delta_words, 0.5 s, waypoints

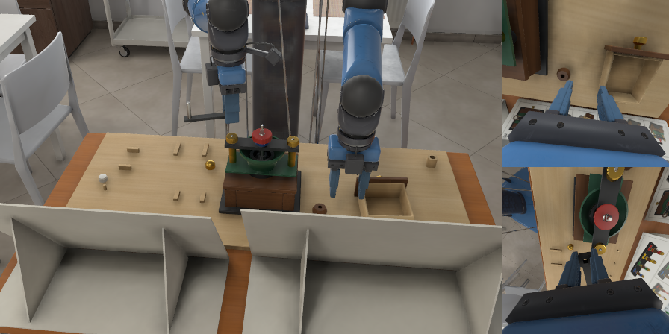R -44 583 906, 0 100 0, 18 0 -98, 22. L 195 694 787, 0 100 0, 100 0 -9, 47. Base. Camera 787, 0 63 78, 100 0 0

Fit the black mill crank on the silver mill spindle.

R right 68 up 15 near 35 cw 16 close 22 L away 1 tipaway 0 B500500500
